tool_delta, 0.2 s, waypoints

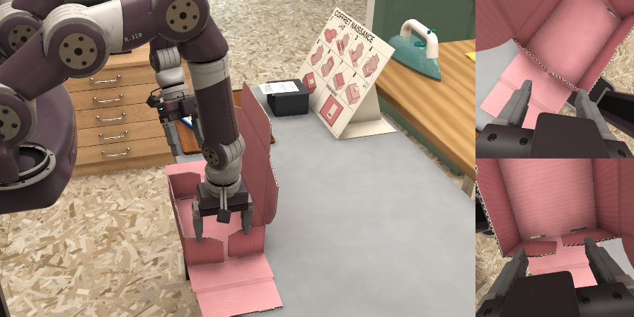R -45 744 946, -4 99 16, 97 0 23, 88. L -131 706 1228, 24 89 -40, -76 -9 -65, 68. Base. Camera 1632, -1 52 86, 100 2 0

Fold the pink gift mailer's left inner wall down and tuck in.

R499500510500500500501 L476494491500507476500 B500500500
